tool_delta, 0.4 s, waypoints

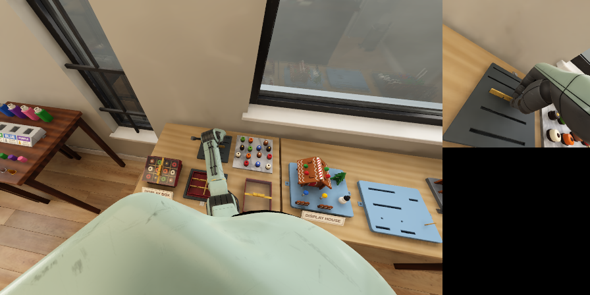R -32 880 613, 0 100 0, 32 0 95, 0, tips 20 49 148, 22 66 150, 8 52 86, -14 49 76. Base. Head 44 56. Camera 915, 0 83 56, 100 0 0

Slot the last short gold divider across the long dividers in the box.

R501471473500500480500t501506498i501494498m500500495r500501496 B500500500 E499500
